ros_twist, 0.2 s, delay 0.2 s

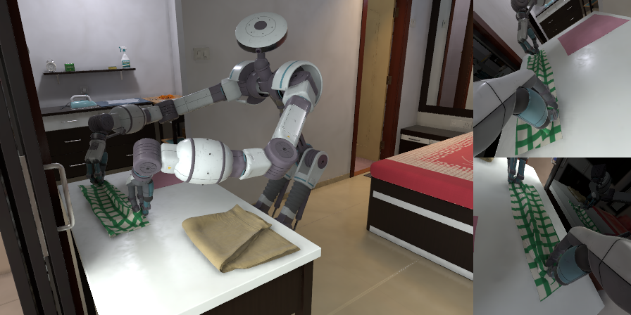R 912 -136 894, 0 -1 -100, 64 77 -1, 0, tips 21 53 151, 31 68 154, 6 68 153. L 856 275 895, 0 -1 -100, -16 99 -1, 0, tips 23 -51 151, 31 -70 154, 6 -67 152. Base. Camera 1135 1309 1394, -51 -80 -30, -84 55 -3

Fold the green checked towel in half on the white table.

right_twist: {linear: {x: 0.004, y: -0.001, z: -0.005}, angular: {x: 0.00, y: 0.00, z: 0.00}}
right_gripper: {position: 0.000}
right_thumb: {thumb_x: 0.000, thumb_y: 0.000, thumb_z: 0.000}
right_index: {index_x: 0.000, index_y: 0.000, index_z: 0.000}
right_middle: {middle_x: 0.000, middle_y: 0.000, middle_z: 0.000}
left_twist: {linear: {x: 0.000, y: 0.000, z: -0.004}, angular: {x: 0.00, y: 0.00, z: 0.00}}
left_gripper: {position: 0.000}
left_thumb: {thumb_x: 0.000, thumb_y: 0.000, thumb_z: 0.000}
left_index: {index_x: 0.000, index_y: 0.000, index_z: 0.000}
left_middle: {middle_x: 0.000, middle_y: 0.000, middle_z: 0.000}
cmd_vel: {linear: {x: 0.000, y: 0.000}, angular: {z: 0.00}}
